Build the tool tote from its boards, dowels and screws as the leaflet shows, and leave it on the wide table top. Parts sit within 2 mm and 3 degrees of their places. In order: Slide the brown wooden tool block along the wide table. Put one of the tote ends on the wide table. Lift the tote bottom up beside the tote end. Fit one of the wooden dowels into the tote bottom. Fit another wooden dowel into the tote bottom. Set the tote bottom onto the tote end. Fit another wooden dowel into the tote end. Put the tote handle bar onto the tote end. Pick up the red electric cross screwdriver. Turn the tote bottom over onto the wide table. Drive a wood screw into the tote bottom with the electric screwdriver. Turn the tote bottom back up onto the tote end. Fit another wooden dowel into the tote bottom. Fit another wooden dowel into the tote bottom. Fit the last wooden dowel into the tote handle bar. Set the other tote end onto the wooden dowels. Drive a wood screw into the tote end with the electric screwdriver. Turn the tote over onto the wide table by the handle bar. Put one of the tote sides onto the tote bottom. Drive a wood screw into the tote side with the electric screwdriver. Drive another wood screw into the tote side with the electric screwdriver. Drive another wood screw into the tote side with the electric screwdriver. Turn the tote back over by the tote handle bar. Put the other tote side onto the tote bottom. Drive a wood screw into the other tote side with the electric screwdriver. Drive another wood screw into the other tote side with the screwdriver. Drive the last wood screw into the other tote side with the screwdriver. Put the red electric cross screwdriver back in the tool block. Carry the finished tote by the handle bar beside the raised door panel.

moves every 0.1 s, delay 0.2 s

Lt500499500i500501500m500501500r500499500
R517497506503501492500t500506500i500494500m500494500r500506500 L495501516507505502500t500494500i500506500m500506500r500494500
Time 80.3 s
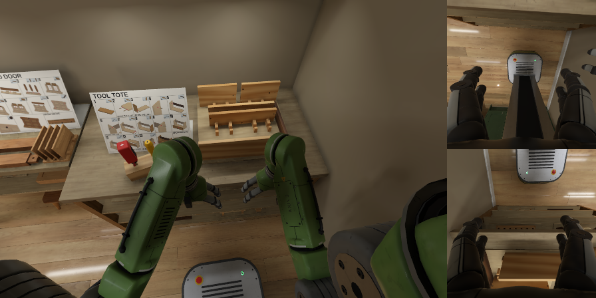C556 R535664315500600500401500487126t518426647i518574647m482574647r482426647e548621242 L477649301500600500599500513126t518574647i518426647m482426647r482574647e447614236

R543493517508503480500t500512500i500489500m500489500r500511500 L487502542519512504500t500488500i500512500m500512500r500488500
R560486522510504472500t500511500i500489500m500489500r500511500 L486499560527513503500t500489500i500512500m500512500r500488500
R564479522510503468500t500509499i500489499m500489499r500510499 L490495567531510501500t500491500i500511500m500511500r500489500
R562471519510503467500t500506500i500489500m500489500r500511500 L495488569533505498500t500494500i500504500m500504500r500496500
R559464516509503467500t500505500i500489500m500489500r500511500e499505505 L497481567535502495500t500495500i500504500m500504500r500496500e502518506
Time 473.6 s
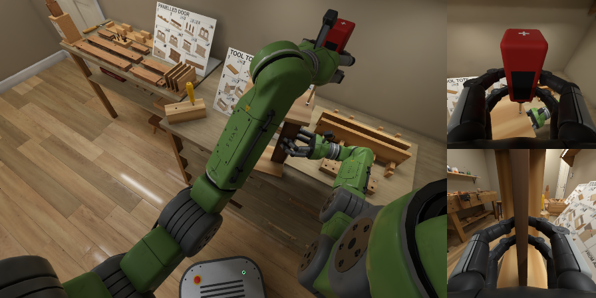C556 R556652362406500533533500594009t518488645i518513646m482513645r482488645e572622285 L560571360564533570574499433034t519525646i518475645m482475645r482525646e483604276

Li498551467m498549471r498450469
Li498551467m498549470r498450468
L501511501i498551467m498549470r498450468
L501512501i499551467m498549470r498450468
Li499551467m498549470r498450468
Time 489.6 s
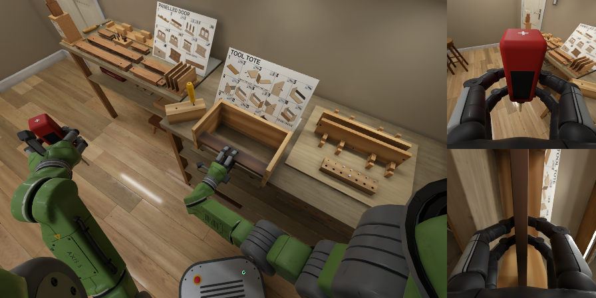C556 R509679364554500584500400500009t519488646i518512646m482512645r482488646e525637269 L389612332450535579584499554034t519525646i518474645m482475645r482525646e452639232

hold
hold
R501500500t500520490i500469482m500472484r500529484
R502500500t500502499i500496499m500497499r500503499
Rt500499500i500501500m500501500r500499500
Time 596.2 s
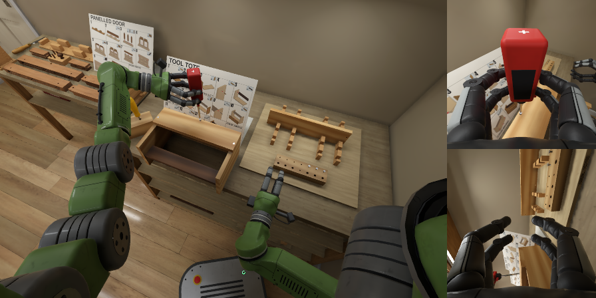C556 R542657326538514591495599487034t519476647i518525647m482525646r482475647e580624230 L476620390594532513514499401035t519525646i518475645m482475644r482526646e433602307

L500509498i499550469m499549468r499450470
Li499550469m499549469r499450470
Li499550469m499549469r499450470
Li499550469m499549469r499450470
L501509499i499550469m499549468r499450470
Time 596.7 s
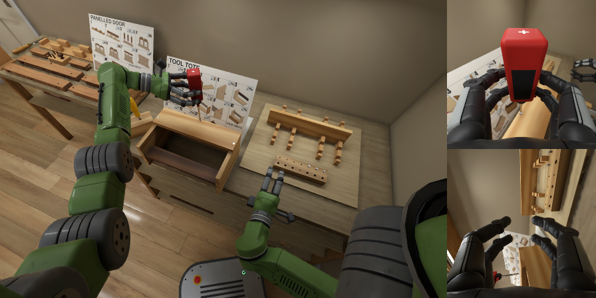C556 R542657326538514591495599487034t519476647i518525647m482525646r482475647e580624230 L476620390594532513514499401035t519525646i518475645m482475644r482526646e433602307

hold
L500509498
L500509498
hold
hold
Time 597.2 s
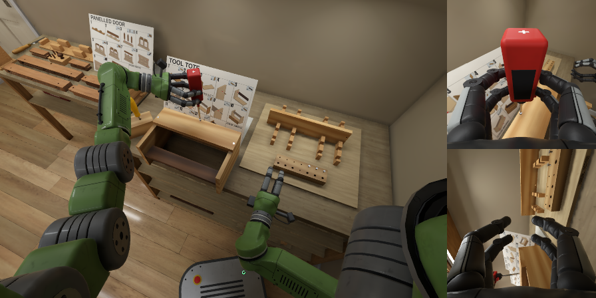C556 R542657326538514591495599487034t519476647i518525647m482525646r482475647e580624230 L476620390594532513514499401035t519525646i518475645m482475644r482526646e433602307

L500509498
L500510498
hold
hold
hold
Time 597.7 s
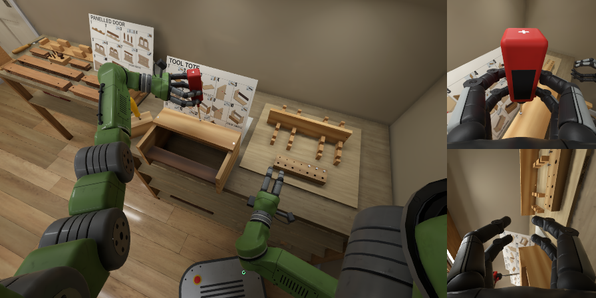C556 R542657326538514591495599487034t519476647i518525647m482525646r482475647e580624230 L476621390594532513514500401035t519525646i518475645m482475644r482526646e433602307

hold
L500510498
hold
L500510498
hold
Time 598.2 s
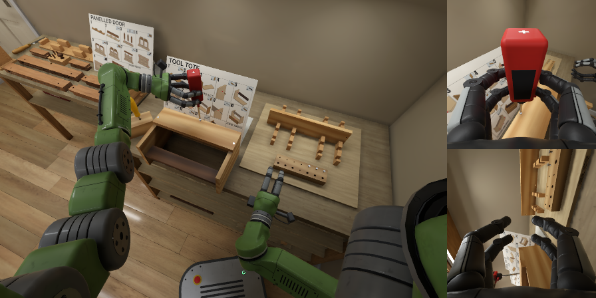C556 R542657326538514591495599487034t519476647i518525647m482525646r482475647e580624230 L476621390594532513514500401035t519525646i518475645m482475644r482526646e433602307

L501510499
hold
L500511498
hold
Lt499462479i500550470m500548472r500449468
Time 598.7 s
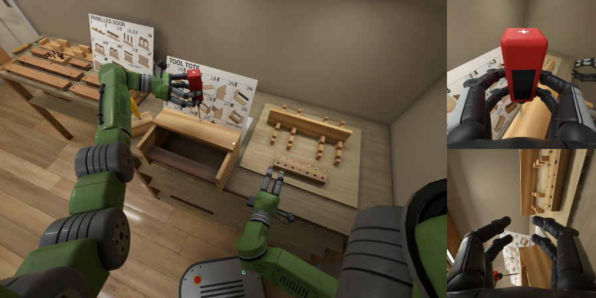C556 R542657326538514591495599487034t519476647i518525647m482525646r482475647e580624230 L476621390594532513514499401035t519525646i518475645m482476644r482526646e433602307

hold
hold
L501511498
hold
L500511498
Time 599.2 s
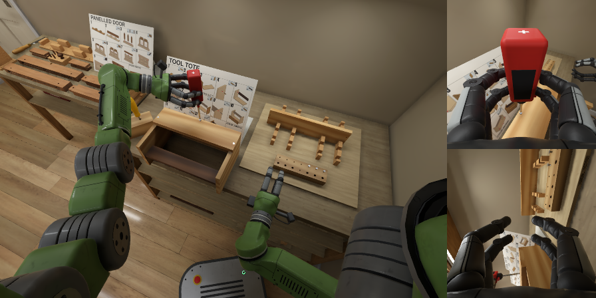C556 R542657326538514592495599487034t519476647i518525647m482525646r482475647e580624230 L476621390594532513514500401035t519525646i518475645m482475644r482526646e433602307

hold
L500511499
hold
L501511498
L501512498
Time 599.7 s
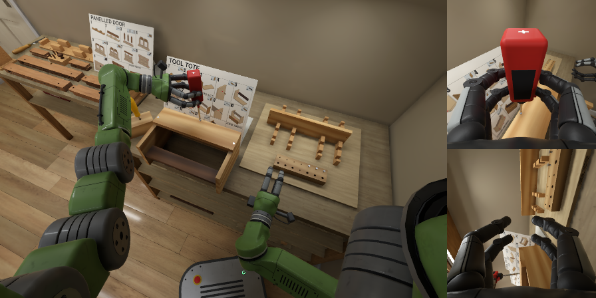C556 R542657326538514592495599487034t519476647i518525647m482525646r482475647e580624230 L476622391594532513514500401035t519525646i518475645m482475644r482526646e433602307

hold
hold
L500512498
hold
hold
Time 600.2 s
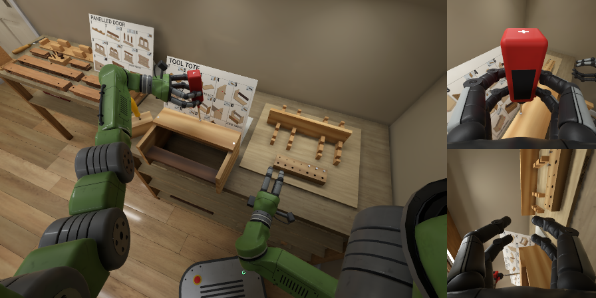C556 R542657327538514592495599487034t519476647i518525647m482525646r482475647e580624231 L476622391594532514515499401035t519525646i518475645m482475644r482526646e433602307

hold
L501512498
hold
L500513498
hold
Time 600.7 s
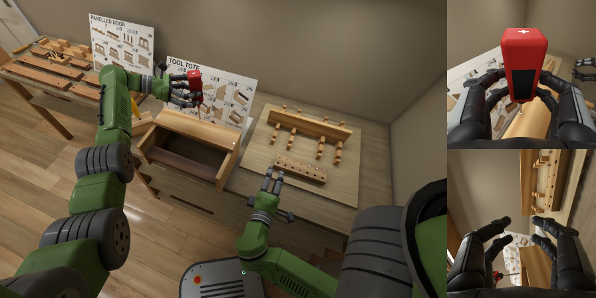C556 R542657326538514592495599487034t519476647i518525647m482525646r482475647e580624231 L476622391594532514515499401035t519525646i518475645m482475644r482526646e433602307

hold
hold
L501513498
hold
hold
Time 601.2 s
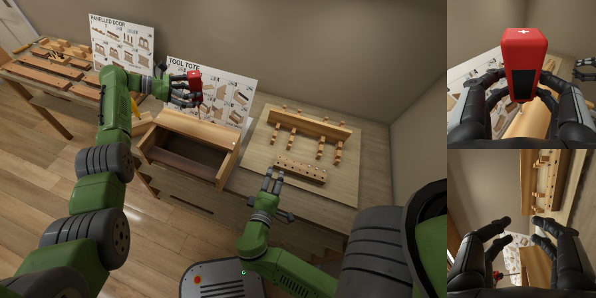C556 R542657327538514592495599487034t519476647i518525647m482525646r482475647e579624231 L476622391594532514515499401035t519525646i518475645m482475644r482526646e433602307

L500513498
hold
L500514498
hold
hold
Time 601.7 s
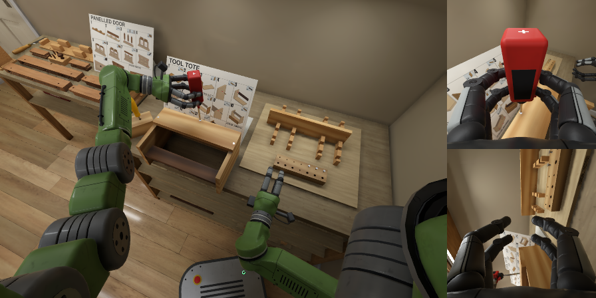C556 R542657327538514592495599487034t519476647i518525647m482525646r482475647e579624231 L476622391594532514515500401035t519525646i518475645m482475644r482526646e433603307

hold
L501514498
hold
hold
hold
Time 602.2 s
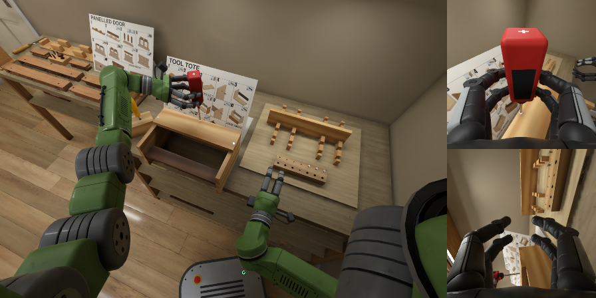C556 R542657327538514592495599487034t519476647i518525647m482525646r482475647e579624231 L476623391594532514515500401035t519525646i518475645m482475644r482526646e433603307

hold
hold
hold
hold
hold
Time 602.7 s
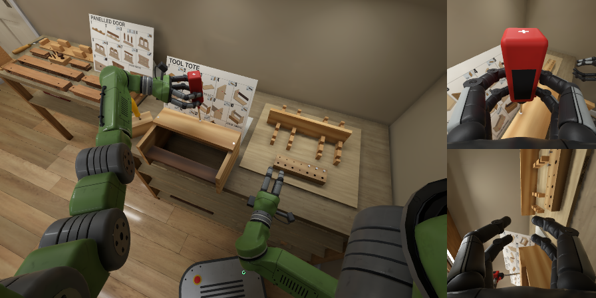C556 R542657327538514592495599487034t519476647i518525647m482525646r482475647e579624231 L476623391594532514515500401035t519525646i518475645m482476644r482526646e433603307

hold
hold
hold
hold
hold
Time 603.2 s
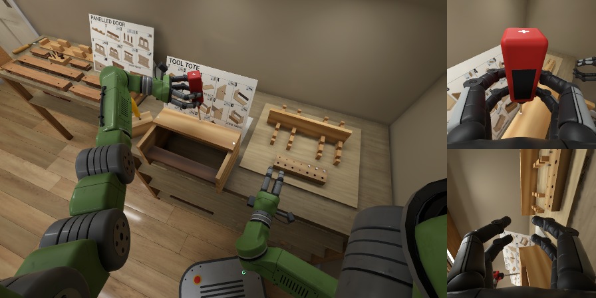C556 R542657327538514592495599487034t519476647i518525647m482525646r482475647e579624231 L476623391594532514515500401035t519525646i518475645m482476644r482526646e433603307

hold
hold
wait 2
L500504498e500502500
L501494498
L503482499
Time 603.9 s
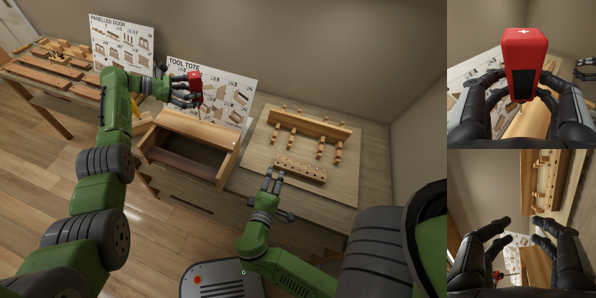C556 R542657327538514592495599487034t519476647i518525647m482525646r482475647e579624231 L476623391594532514515499401035t519525646i518475645m482475644r482526646e433603307

L509472498499501500500
L526475494493501500500
L545484491487501499500
L555490491484500499500
L556495491484500500500
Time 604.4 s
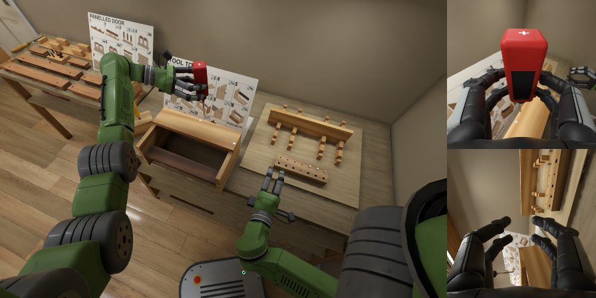C556 R542656326538514591496599487034t519476647i518525647m482525646r482475647e580624229 L484613388594534510513492401034t519525646i518475645m482475645r482526646e436600306

L555500489486500501500
L554505486488501502500
L552509483489501504500
L552511482490500504500
L551514481493500504500
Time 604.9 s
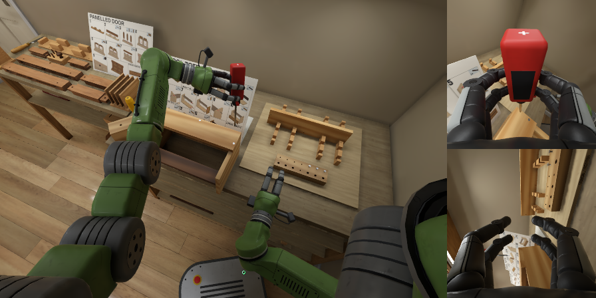C556 R542656326538514591495599487034t519476647i518525647m482525646r482475647e580624229 L513614382593537499513466407034t519525646i518475645m482475645r482525646e450599306

L550517480498501504500
L549518480501501505500
L550518480502501505500
L549518480506501502500
L549517480510500500500t500462480m500549470
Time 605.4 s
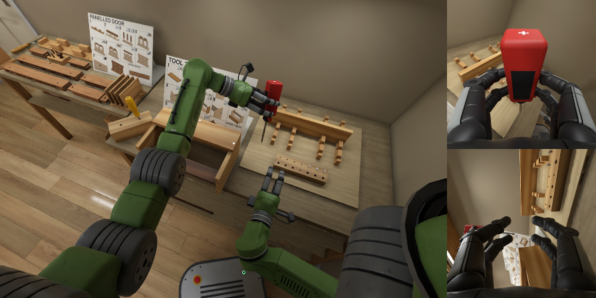C556 R541656326538514591495599487034t519476647i518525647m482525646r482475647e580624229 L541623373589545495516460410034t519525646i518475645m482475645r482525646e463602302

L549517479512500500500
L549516478513500499500
L544514477514500496500
L538511477514500494500
L532509479512500494500
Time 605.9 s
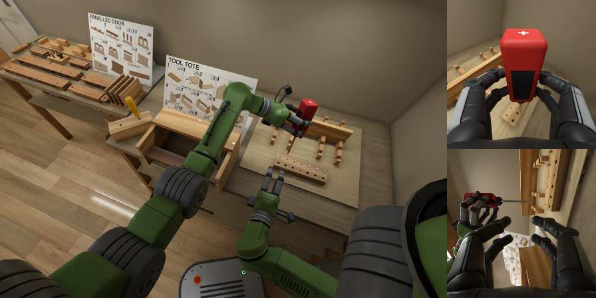C556 R541656326538514591495599487034t519476647i518525647m482525646r482475647e579624229 L568633362589546502514477404034t519525646i518474645m482475645r482526646e475610294

L527507481511500494500
L523507484509500495500
L518505487508499496500
L513503490506499497500
L509502492504500498500
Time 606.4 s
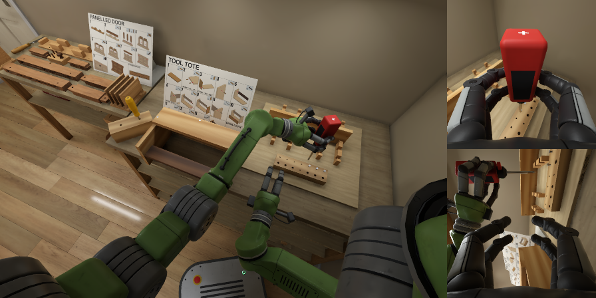C556 R541656326538514591495599487034t519476647i518525647m482525646r482475647e579624230 L584638353593536510513494401034t519525646i518475645m482475645r482526646e480618284

L504499495
L500499497501500499500
hold
hold
hold
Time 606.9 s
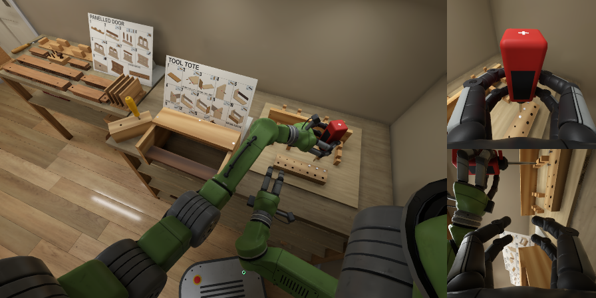C556 R541656326538514591495599487034t519476647i518525647m482525646r482475647e579624230 L587639351594533512513499401034t519525646i518475645m482475645r482526646e481620282

hold
L499498499
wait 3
L498506499
L497514499
L497517499
L498514499
